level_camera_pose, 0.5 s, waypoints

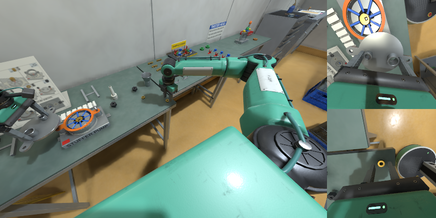R 28 491 503, 0 100 0, 67 0 -74, 38. L -502 371 227, 0 100 0, 11 0 -99, 101. Base. Camera 522, 0 77 64, 100 0 0
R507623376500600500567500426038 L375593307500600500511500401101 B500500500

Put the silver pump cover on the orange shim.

L388590320500600501455501411091
